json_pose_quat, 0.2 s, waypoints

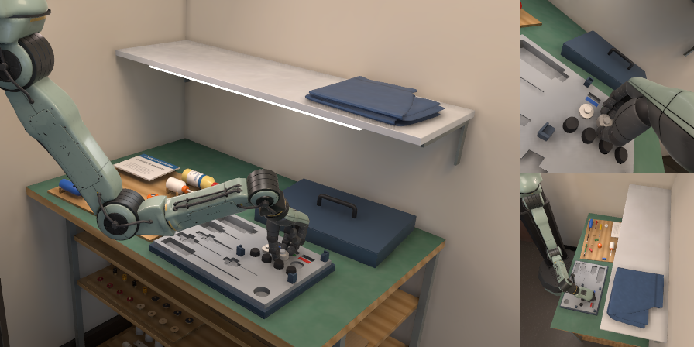R 687 12 852, 0 2 -100, 71 70 1, 26, tips 20 33 149, 30 77 150, 8 79 150, -14 51 67. Base. Camera 467 -1253 1625, 11 91 -40, 99 -9 6
{"arm": {"position": [0.687, 0.012, 0.852], "rotation": [0.002, -0.387, -0.922, -0.009], "gripper": 0.026, "thumb": [0.020, 0.033, 0.149], "index": [0.030, 0.077, 0.150], "middle": [0.008, 0.079, 0.150], "ring": [-0.014, 0.051, 0.067]}, "base": [0.000, 0.000, 0.000]}

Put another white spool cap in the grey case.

{"arm": {"position": [0.687, 0.012, 0.851], "gripper": 0.029, "thumb": [0.020, 0.031, 0.149], "index": [0.031, 0.079, 0.150], "middle": [0.008, 0.081, 0.150]}}
